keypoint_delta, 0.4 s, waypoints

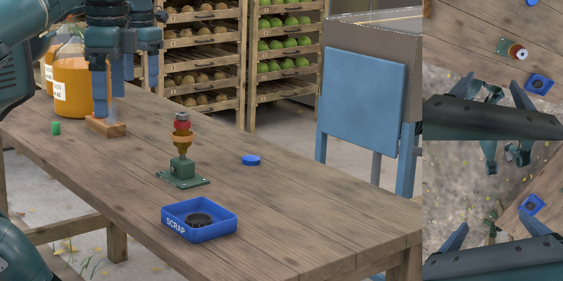R -158 295 1089, 0 100 0, 9 0 100, 110. L -157 378 1580, 1 100 -1, 68 -1 -73, 78. Base. Camera 622, 0 32 95, 100 -1 0

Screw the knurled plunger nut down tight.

L467493503503502505495500497 B500500500
